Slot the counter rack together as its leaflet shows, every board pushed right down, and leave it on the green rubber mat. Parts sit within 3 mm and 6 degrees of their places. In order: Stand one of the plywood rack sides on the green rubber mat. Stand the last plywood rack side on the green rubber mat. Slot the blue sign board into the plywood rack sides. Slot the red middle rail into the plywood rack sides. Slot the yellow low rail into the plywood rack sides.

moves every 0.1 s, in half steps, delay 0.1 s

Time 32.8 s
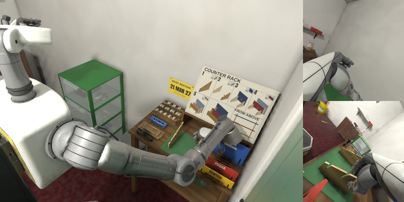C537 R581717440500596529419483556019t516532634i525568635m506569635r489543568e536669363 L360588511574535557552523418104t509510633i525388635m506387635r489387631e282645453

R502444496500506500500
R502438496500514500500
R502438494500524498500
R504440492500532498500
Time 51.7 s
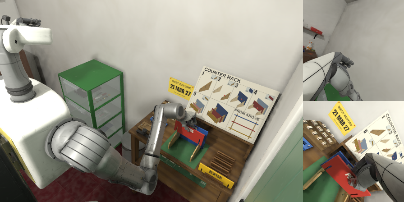C537 R563696447531595490559489580001t517541634i525558635m507558635r488547560e501697367 L360588511574535557552523418104t509510633i525388635m506387635r489387631e282645453

Rt500515495
Rt500515495
Rt500515495
R500500496t500515495
R500504496498496500500t500515495
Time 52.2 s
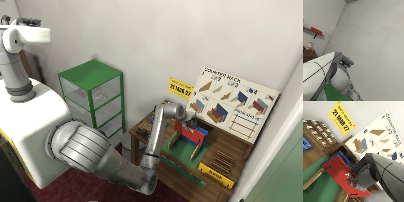C537 R563696447531595490559489580001t517541634i525558635m507558635r488547560e501697367 L360588511574535557552523418104t509510633i525388635m506387635r489387631e282645453

R500508496498494498500t499515495
R502510496500494498500t499515494
R500514496t499515494m499493496
R500520496t499515494
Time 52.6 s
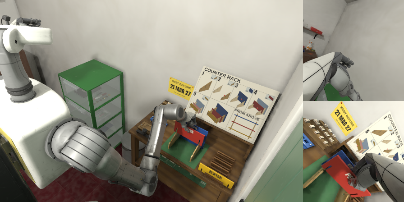C537 R564698447532594490557490582001t517541634i525558635m507558635r488547560e501698365 L360588511574535557552523418104t509510633i525388635m506387635r489387631e282645453

R500526498t499515495
R500530498t499515495m499493497
R500532498t499515495
R500530498t499515495i499494498
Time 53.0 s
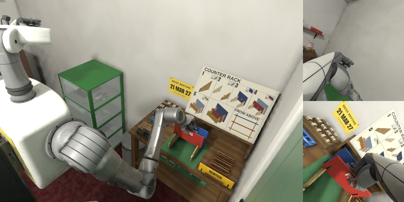C537 R563703447532594490556490582001t517541634i525558635m507558635r488547560e500699363 L360588511574535557552523418104t509510633i525388635m506387635r489387631e282645453

R500524496t499515495
R500516498t499515495
R500512498t499515494
R500510498t499515494
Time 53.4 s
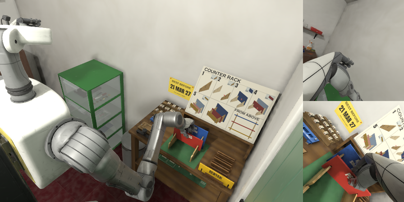C537 R563709447532594490556490582001t517541634i526559635m506559635r488547560e498700362 L360588511574535557552523418104t509510633i525388635m506387635r489387631e282645453

Rt499515494
Rt499514494
Rt499514494
R502500498t499514495
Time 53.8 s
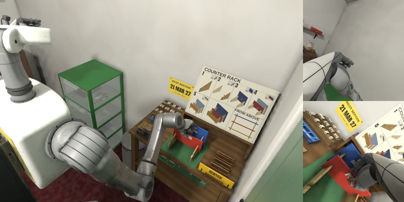C537 R563710447532594490556489582001t517541633i526559635m506558635r488547560e497701361 L360588511574535557552523418104t509510633i525388635m506387635r489387631e282645453

Rt499515495
Rt499515495
R500500496t499515495
R500506496t499515495
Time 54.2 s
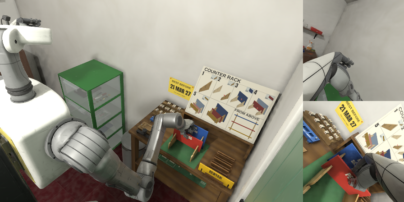C537 R564711447532594490556489582001t517541634i526558635m506558635r488547560e497701361 L360588511574535557552523418104t509510633i525388635m506387635r489387631e282645453

R500514498t498515495
R500522498t498515495
R498528498500500498500t498515495
R498526498t498515495
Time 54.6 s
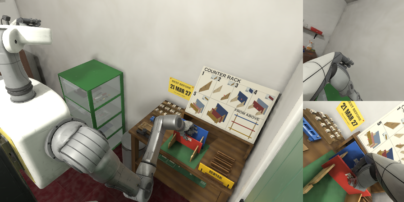C537 R564715447532594490556490582001t517541634i526558635m506558635r488547560e496701360 L360588511574535557552523418104t509510633i525388635m506387635r489387631e282645453

R500520498t498515494
R500514496t498515494
R500508496t498515494
R500504498t498515495
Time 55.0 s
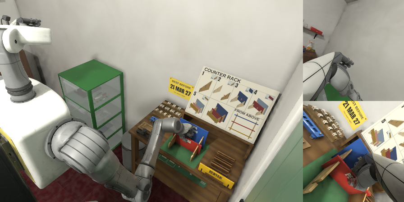C537 R563719447533594490556489582001t517541634i526558635m506558635r488547560e495702359 L360588511574535557552523418104t509510633i525388635m506387635r489387631e282645453

Rt498514495
Rt498514495
Rt498515495
Rt498510496i499495498m500495497
R500500496t499503499i500499499m500499499
Rt500499500i500501500m500501500
hold
Rt500499500i500501500m500501500
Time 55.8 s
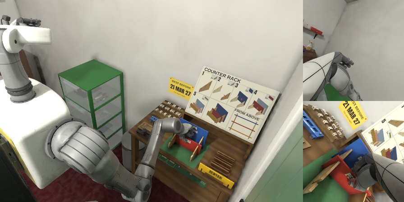C537 R563719447533594490556489582003t517540634i526560635m506560635r488547560e495702359 L360588511574535557552523418104t509510633i525388635m506387635r489387631e282645453

Rt500499500i500501500m500501500
R500498498t499497500i500503500m500503500
Rt499495500i500507500m500506500r500498504
R500494498i500506500m500506500r500499505
R502478496r500499506
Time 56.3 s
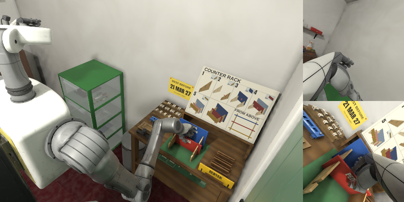C537 R563719447533594490556489582013t516535634i526565635m506565635r488546562e495702359 L360588511574535557552523418104t509510633i525388635m506387635r489387631e282645453

R506460490r501499506
R514450478
R524448460r500498504
R538462436502502502500r500499502
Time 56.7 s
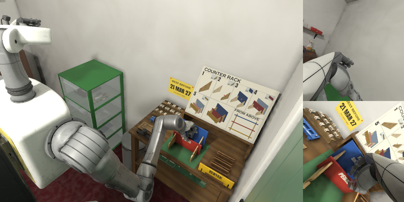C537 R565710444533594490556489582017t516534634i526567635m506567635r489544569e497701359 L360588511574535557552523418104t509510633i525388635m506387635r489387631e282645453

R548478420
R554490412502502500500
R556496410502502500500
R556506410502502500500
